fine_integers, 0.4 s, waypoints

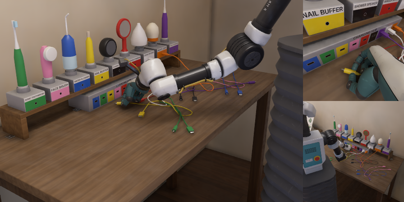R 456 -543 4, 47 -19 -86, -38 -92 -1, 0, tips 18 34 106, 20 54 108, 7 44 65, -10 40 58, -21 40 53. Base. Camera 881 655 533, -38 -84 -38, -91 42 -1
45582,-54253,430,28842,-5721,7900,21,1836,3391,10644,1956,5442,10841,656,4381,6499,-953,4034,5820,-2133,4035,5294,0,0,0

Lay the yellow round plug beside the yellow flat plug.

44105,-50649,1626,30197,-854,8267,50,1834,3591,10444,1947,4889,10540,657,4481,6248,-1053,4158,5684,-2146,4179,5107,-1,-1,0
